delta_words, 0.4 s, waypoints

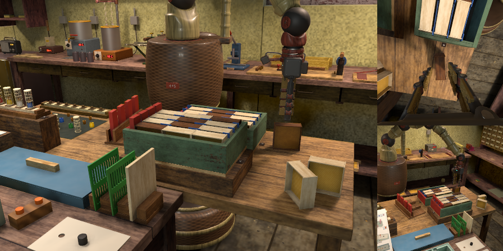R 310 345 1040, -1 100 0, 19 0 98, 46. Base. Camera 1211, -1 35 94, 100 2 0

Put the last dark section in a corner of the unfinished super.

R right 1 down 22 ccw 1
